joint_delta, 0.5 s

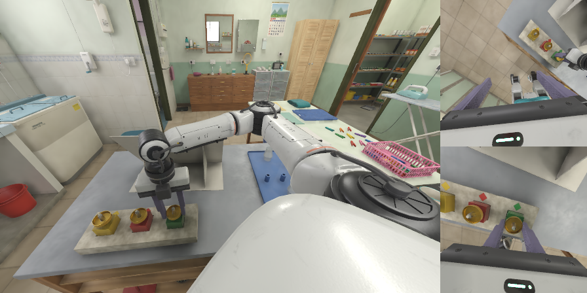R joints 88 48 -91 114 -92 88 105, 412 -190 94, 0 1 -100, -62 -78 0, 48. L joints 141 23 -112 83 -45 98 -126, 426 112 391, 0 0 -100, 0 -100 0, 128. Torso joints 370. Base. Head -52 34. Camera 125 -69 537, 51 -65 -57, -78 -62 0

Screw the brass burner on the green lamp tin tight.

R500502500500500500503516 B500500500 E500500
